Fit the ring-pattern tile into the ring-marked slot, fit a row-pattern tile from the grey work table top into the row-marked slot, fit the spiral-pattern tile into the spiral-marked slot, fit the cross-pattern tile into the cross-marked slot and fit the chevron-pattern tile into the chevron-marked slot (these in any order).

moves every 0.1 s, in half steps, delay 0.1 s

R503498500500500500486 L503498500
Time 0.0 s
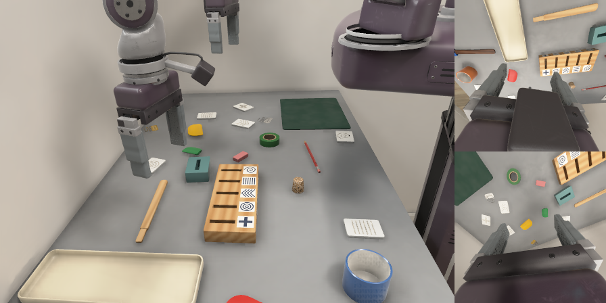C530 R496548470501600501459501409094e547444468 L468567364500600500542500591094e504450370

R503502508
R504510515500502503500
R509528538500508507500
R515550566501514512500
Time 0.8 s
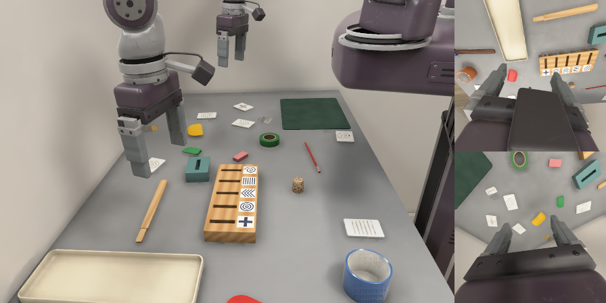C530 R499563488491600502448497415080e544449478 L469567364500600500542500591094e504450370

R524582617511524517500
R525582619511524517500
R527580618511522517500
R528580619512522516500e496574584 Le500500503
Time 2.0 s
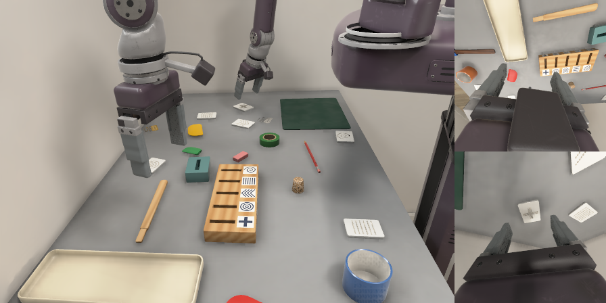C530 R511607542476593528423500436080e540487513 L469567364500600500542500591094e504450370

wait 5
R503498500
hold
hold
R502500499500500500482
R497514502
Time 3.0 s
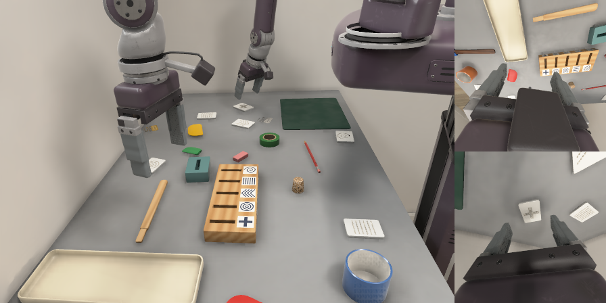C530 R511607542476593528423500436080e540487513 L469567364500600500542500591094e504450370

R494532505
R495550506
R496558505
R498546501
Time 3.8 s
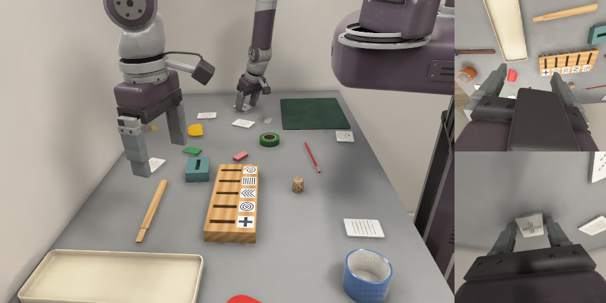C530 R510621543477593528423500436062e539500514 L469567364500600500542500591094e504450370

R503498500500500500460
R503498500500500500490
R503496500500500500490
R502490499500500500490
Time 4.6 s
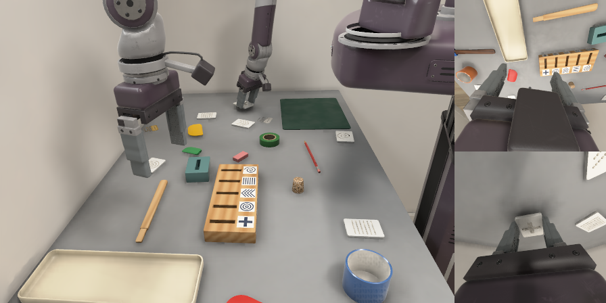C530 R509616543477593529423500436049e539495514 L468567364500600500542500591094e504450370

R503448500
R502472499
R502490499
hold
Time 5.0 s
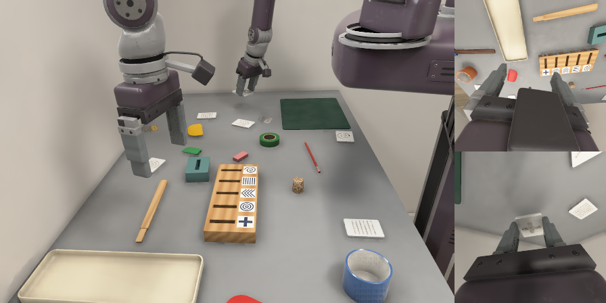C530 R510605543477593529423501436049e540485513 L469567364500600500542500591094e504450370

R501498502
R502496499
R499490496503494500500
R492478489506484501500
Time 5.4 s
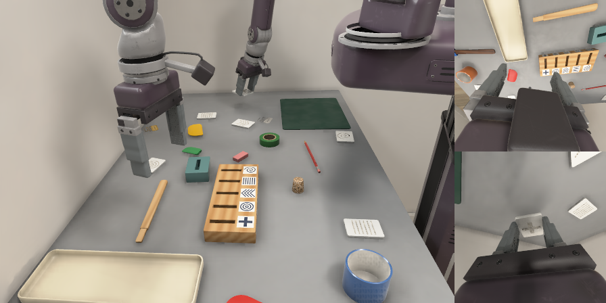C530 R509605543477593529424501435049e540485513 L469567364500600500542500591094e504450370

R474452469514462499500
R457432450523438497500
R445438431530418497500
R438458419536406498500
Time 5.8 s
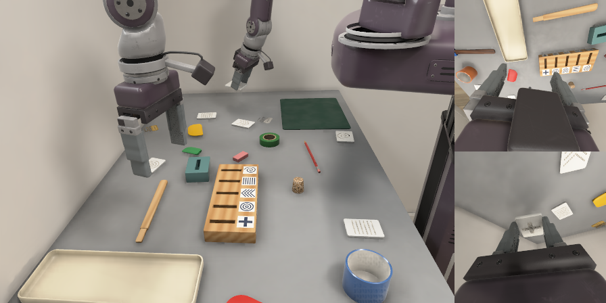C530 R503594536468589531449511414049e539478507 L469567364500600500542500591094e504450370

R437474410540402500500
R436484406542402503500
R439486400544402505500
R443486392545402506500
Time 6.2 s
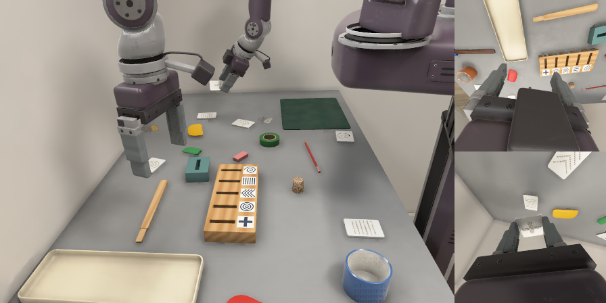C530 R489589517447581526515539409049e535475496 L468567364500600500542500591094e504450370

R448486389546404511500
R452486384548404514500
R458486379549404518500
R463486375549406521500
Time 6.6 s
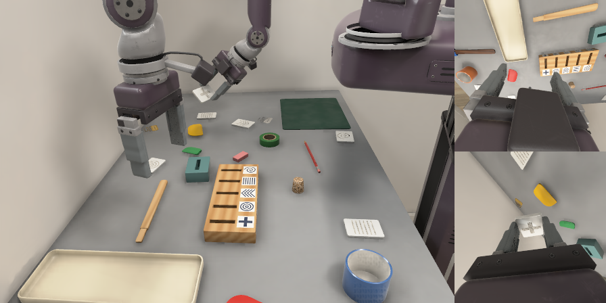C530 R478586493429570509561566456049e531477486 L468567364500600500542500591094e504450370

R469486370548408524500
R476484365549408528500
R483484362550408532500
R489486360548410536500
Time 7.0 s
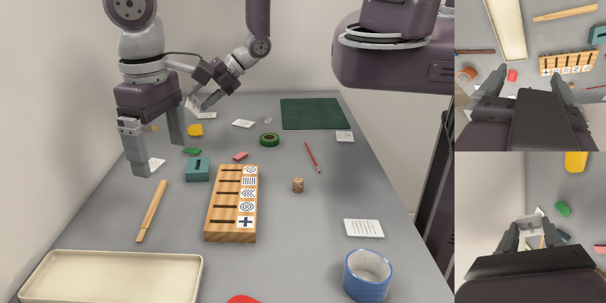C530 R471584466421559481554581525049e528481476 L468567364500600500542500591094e504450370

R498486358545410539500e484522459 Le500500503
R507486357543410543500
R515488355541412547500
R523490355538412549500
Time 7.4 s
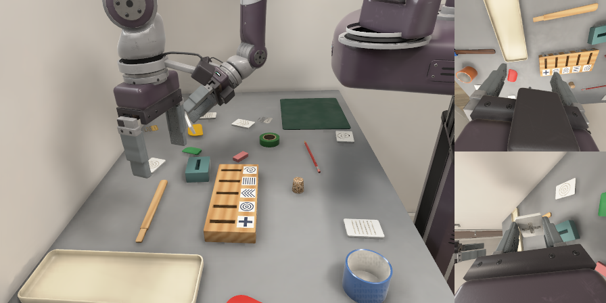C530 R470581439427549453507574567049e526485467 L468567364500600500542500591094e504450370

R531492353533412553500
R541496356530412555500
R549506360525414556500
R555520368520418555500
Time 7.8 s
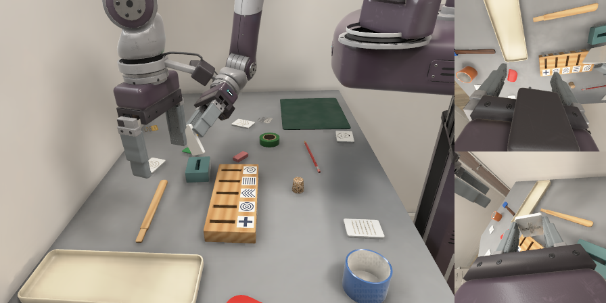C530 R476580405453541422433541562049e525491456 L468567364500600500542500591094e504450370

R554546386513426550500
R550566407509438541500
R540568434504454532500
R530558457501470522500
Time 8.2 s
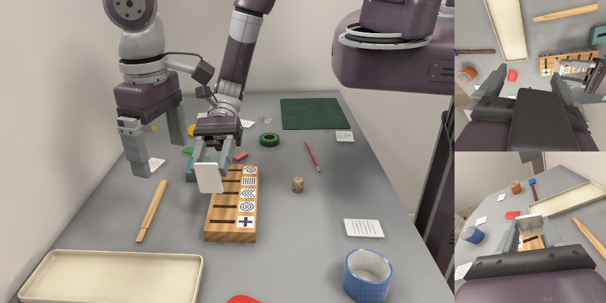C530 R486591382484538409403509521049e525505445 L468567364500600500542500591094e504450370

R519536478500484513500
R510518490500492507500
hold
hold
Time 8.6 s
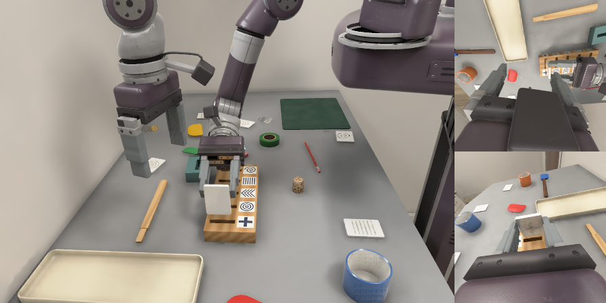C530 R489598377491537408400501510049e527516442 L468567364500600500542500591094e505450370

hold
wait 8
R504500502
R506504501
R507508502
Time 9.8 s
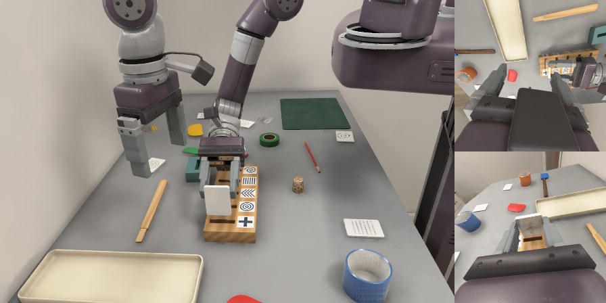C530 R489598377491537408400500510049e527517442 L468567364500600500542500591094e504450370

R507510502
R506510501
R506508501
R506508501
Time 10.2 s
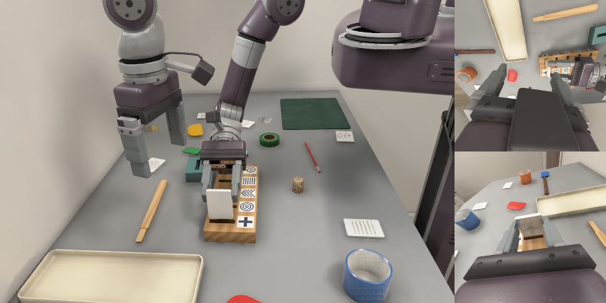C530 R490601377491537408400500510049e527519442 L468567364500600500542500591094e504450370

R506510501
R504510502
R503508500
R503508500
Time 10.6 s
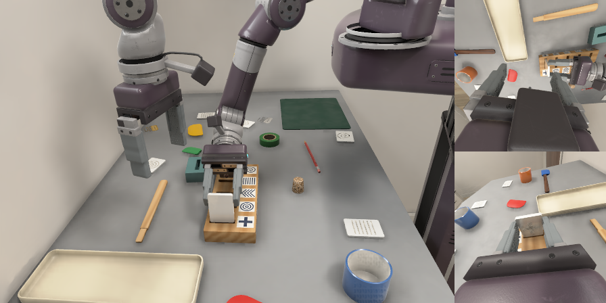C530 R491603377491537408400500510049e528521442 L468567364500600500542500591094e504450370

R503510500
R502510503
R502510503
R501508502
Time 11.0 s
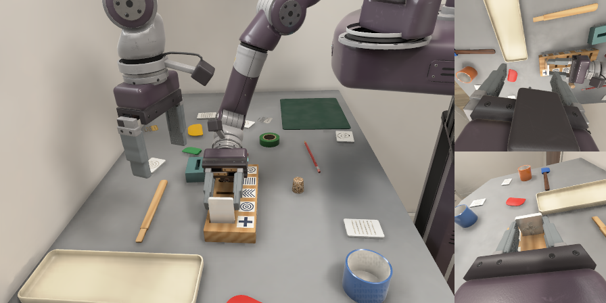C530 R491606377491537408400501510049e528524443 L468567364500600500542500591094e504450370

R503508500
R503510500
R503510500
R503510500
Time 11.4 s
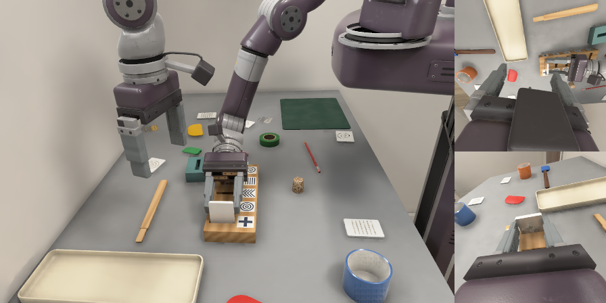C530 R491608377491537408400500510049e529527443 L468567364500600500542500591094e504450370

R503510500
R501508502
R501498502
hold
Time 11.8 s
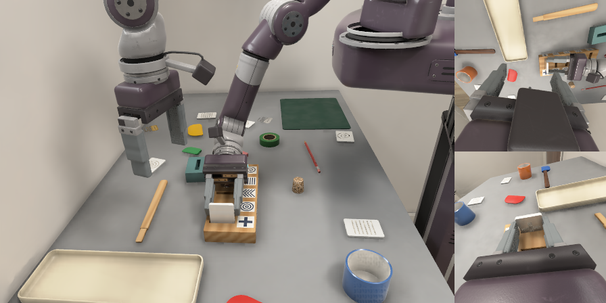C530 R491609377491536407400501510049e530530443 L469567364500600500542500591094e504450370

hold
hold
hold
hold
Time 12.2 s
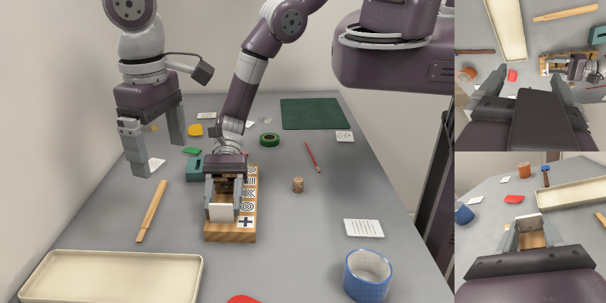C530 R491609377491537408400500510049e529529443 L468567364500600500542500591094e504450370

R503498500500500500513
hold
hold
hold
R502494503
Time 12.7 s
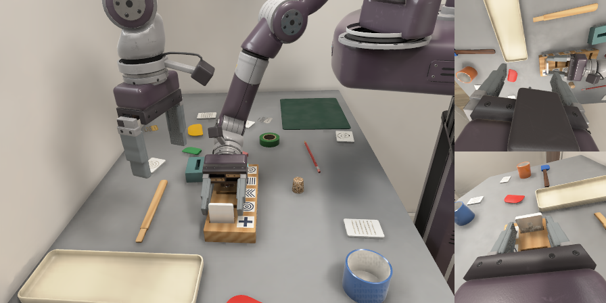C530 R491609377491537408400501510062e529529443 L468567364500600500542500591094e504450370

R502490503
R503478508
R505462514
R503448518
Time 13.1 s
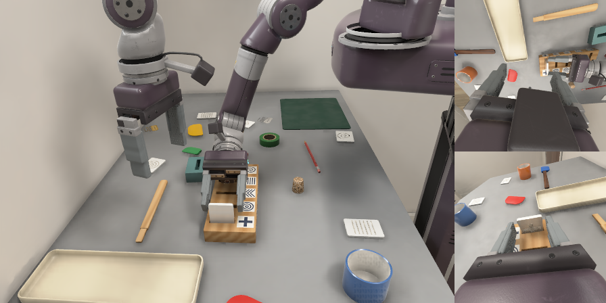C530 R491606378491537408401500510062e529526443 L468567364500600500542500591094e504450370

R503444518
R502450513
R502464506
R503476500
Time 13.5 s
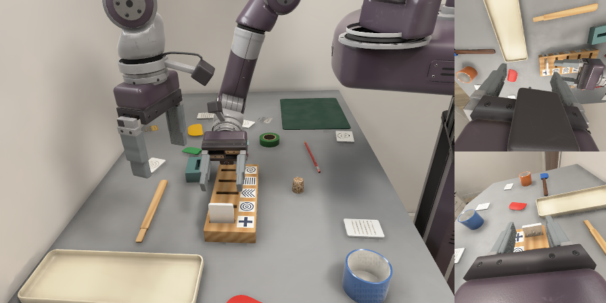C530 R491597381490537408401500510062e526514444 L468567364500600500542500591094e504450370

R503482500
R503486500
hold
R503496500
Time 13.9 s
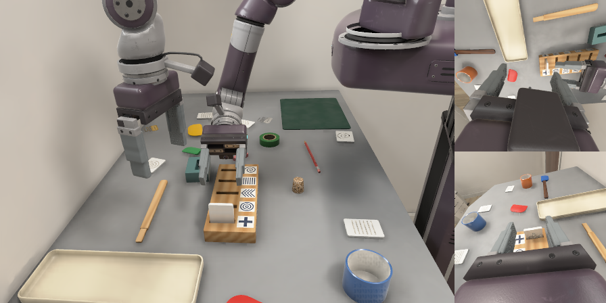C530 R491593381491537408401501510062e526510445 L468567364500600500542500591094e504450370

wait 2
B500502504
B501507517
B502515534
B502522550
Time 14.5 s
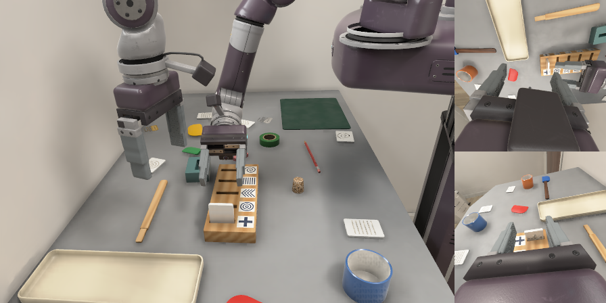C530 R492593379493537407400501508062e525510442 L469567361500600500540500592094e505450367

B502527561
B502529566
B502529565
B501526558
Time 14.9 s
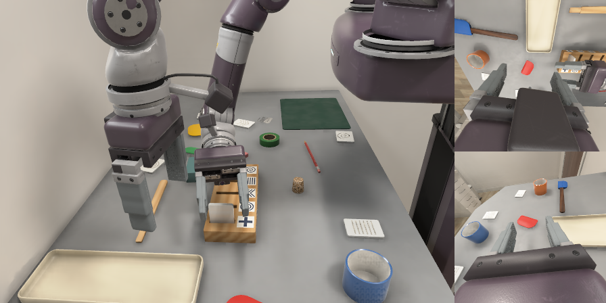C530 R494593353508537408400501491062e517510421 L475567331500600500524500597094e509450344

B501520545
B501512529
hold
hold
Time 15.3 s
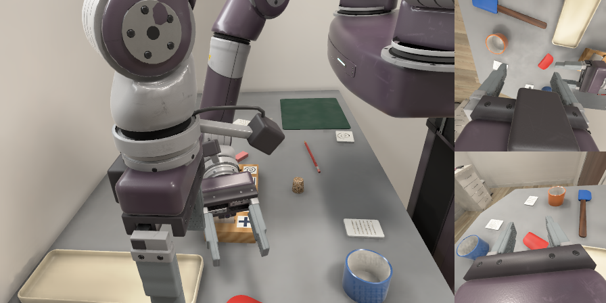C530 R500593332521537410402501478062e513510404 L484567308500600500511500599094e516450326

hold
hold
hold
hold
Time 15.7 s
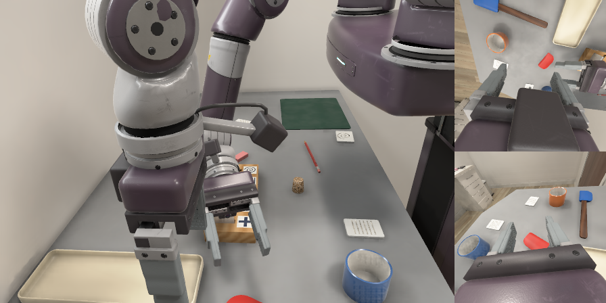C530 R500593333521537409403501477062e513510403 L484567309500600500510500599094e516450326

hold
hold
hold
hold
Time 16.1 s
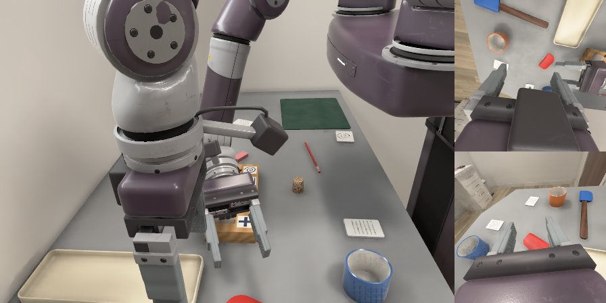C530 R500593332521537410403501477062e513510403 L484567308500600500510500599094e516450326

R496496508502504493518
R487492520508508484500
R469482546515520464500
R453474571525532443500
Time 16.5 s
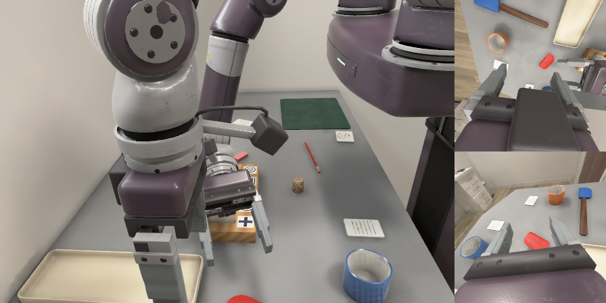C530 R499592334520538410402507480080e512509404 L484567308500600500510500599094e516450326

R442468589531542429500
R437470598534548422500
R436474601535552421500
R439480602534556422500
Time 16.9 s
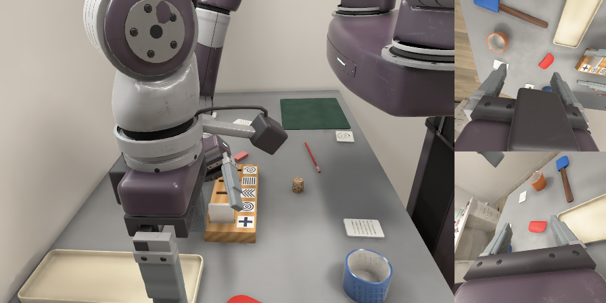C530 R487587351515547413416552514080e505497415 L484567308500600500510500599094e516450326

R439488602535560423500
R440496603533562425500
R441500605531566429500
R444502608531570431500
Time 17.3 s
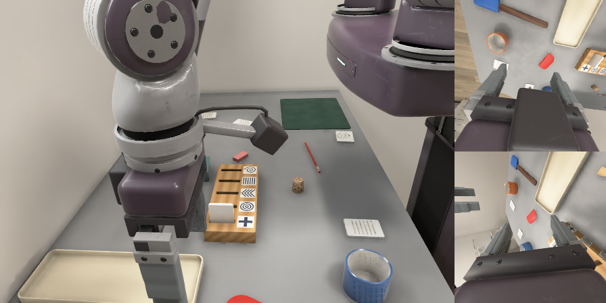C530 R474584372510560421470578556080e500489427 L484567308500600500510500599094e516450326

R445504610532574436500
R445508612528576438500
R446512614526580442500
R447516618526582445500
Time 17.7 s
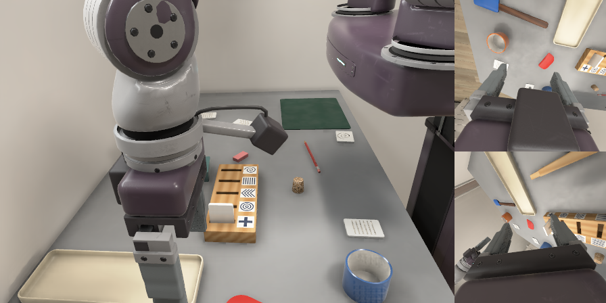C530 R463585395502573432540562568080e498485439 L484567308500600500510500599094e516450326

R448516620526586448500
R449518624524590452500
R450522629520592457500
R453528626519590463500
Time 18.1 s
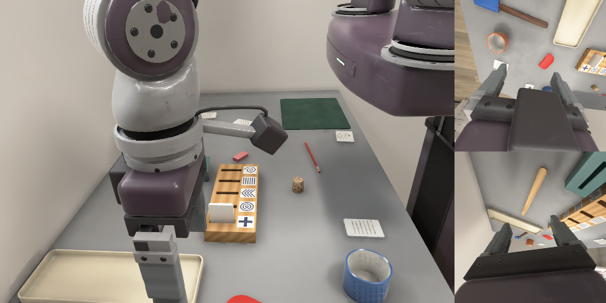C530 R451589420495584446590527533080e497485450 L484567308500600500510500599094e516450326

R459548614517582469500
R465566597513570478500
R477570573509550486500
R488558550507534492500
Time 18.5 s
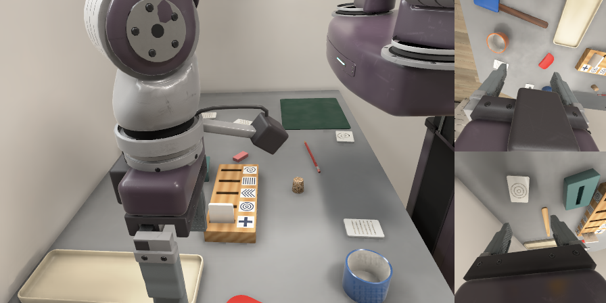C530 R443598443488591461597503478080e496494459 L484567308500600500510500599094e516450325

R493536528505520496500
R496518515502510499500
hold
R501502502501502502500
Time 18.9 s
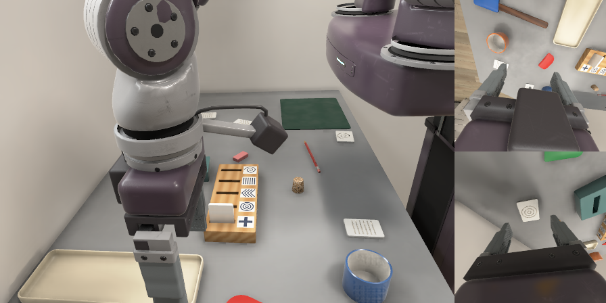C530 R440607450486593466592499461080e496503462 L484567308500600500510500599094e516450325

hold
R503498500
hold
hold
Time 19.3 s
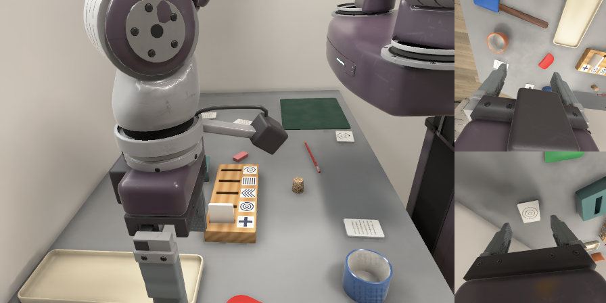C530 R440608450485593466592500461080e496503461 L484567308500600500510500599094e516450326

hold
R501514494500500500482
R498534491
R500552493
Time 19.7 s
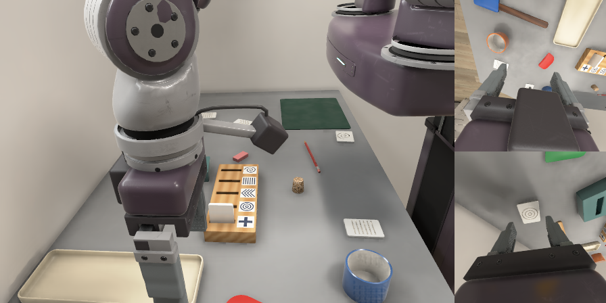C530 R440610450486593466592500461062e495504461 L484567308500600500510500599094e516450326

R501556494
R502544499
R500524500
hold
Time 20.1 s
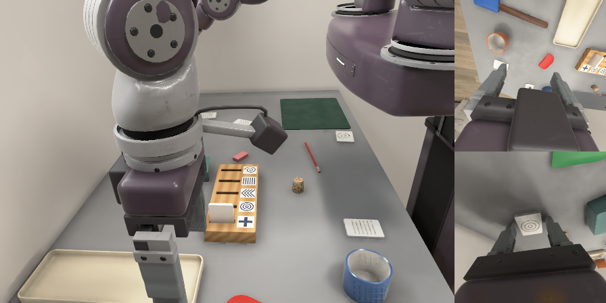C530 R440620449486593466592500461062e497517460 L484567308500600500510500599094e516450326

R503500500500500500460
R503498500500500500460
R503498500500500500460
R503498500500500500490
R503498500500500500490
R503490500500500500490
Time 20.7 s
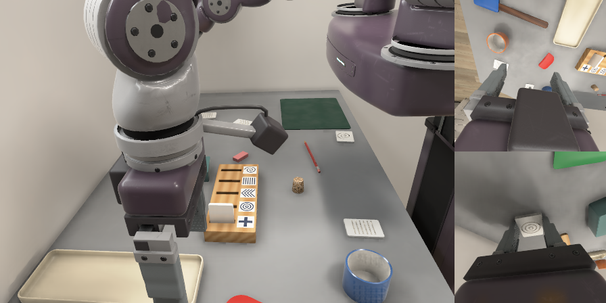C530 R440621449486593466592500461049e497518460 L484567308500600500510500599094e516450326

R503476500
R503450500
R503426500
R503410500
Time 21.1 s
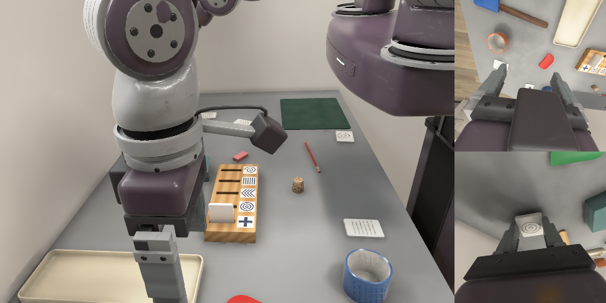C530 R440616449486593466592500460049e496512460 L484567308500600500510500599094e516450326

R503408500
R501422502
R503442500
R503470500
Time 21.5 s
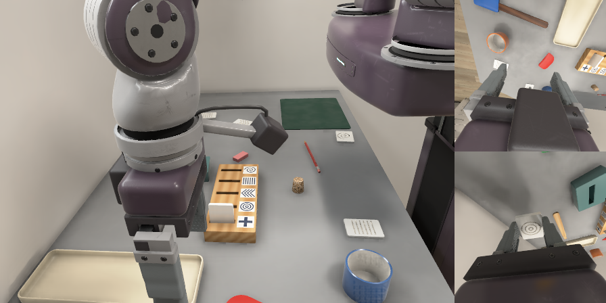C530 R440598449485593467592500460049e496495460 L484567308500600500510500599094e516450326

hold
hold
R501496502 B499500500
B491500500
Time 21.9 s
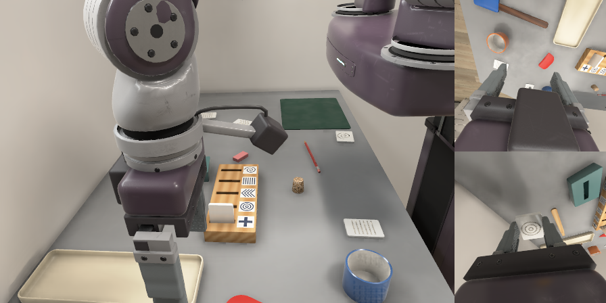C530 R440595449486593466592499461049e496492460 L484567308500600500510500599094e516450326

B476500501
B461499501
R514490499500500503500 B450499501
B446499501
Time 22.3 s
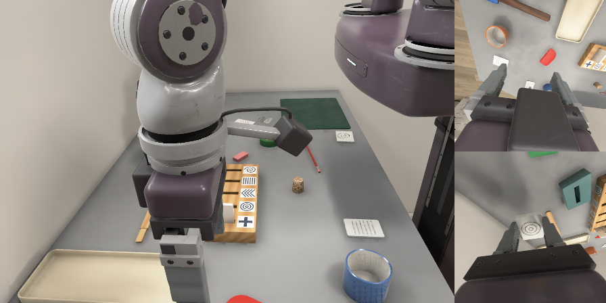C530 R447595448487593466592499461049e505491459 L492567307500600500510500599094e526450325

B450499501
B461499501
B477500500
hold
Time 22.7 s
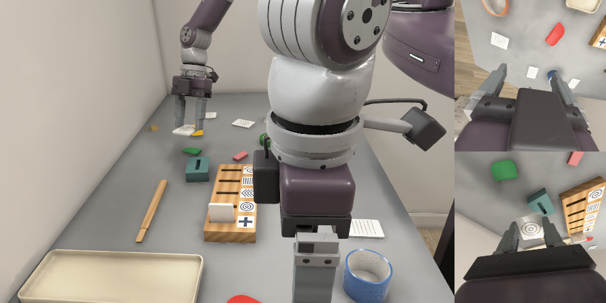C530 R469594446485593466592501461049e525492458 L514566305499600500510500600094e546450323

hold
hold
hold
hold
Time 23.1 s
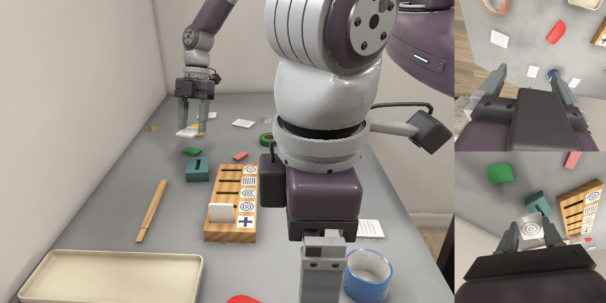C530 R470595446486593466592500461049e527492457 L515567305500600500510500599094e548450323

R509494496500492503500
R509496488496482505500
R512496473494458512500 L498500501
R519492458489436521500
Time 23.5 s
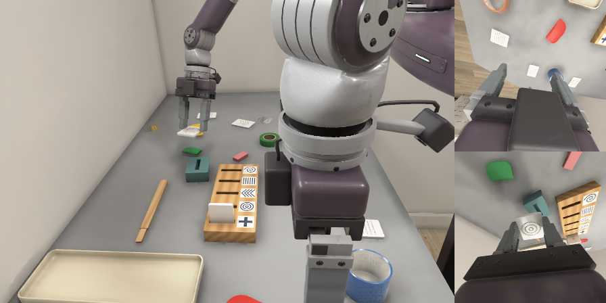C530 R472594444486593465594501467049e527491457 L516567305500600500510500600094e548450323

R524488446486420531500
R530486440482412539500
R528486438479412546500
R527486439477416553500
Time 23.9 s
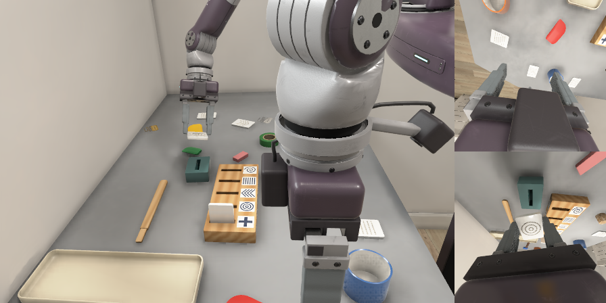C530 R476593434491586450596521520049e527492456 L516567305500600500510500599094e548450323

R525484441476418558500
R525484441474420562500
R524484442474426568500
R522482443474432572500
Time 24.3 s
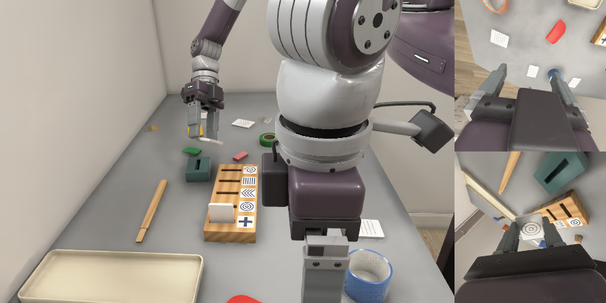C530 R481590421495574433553559561049e527494454 L516567305500600500510500599094e548450323

R520480444476436578500
R519480445475440582500
R520482447474444585500
R520484450477450588500
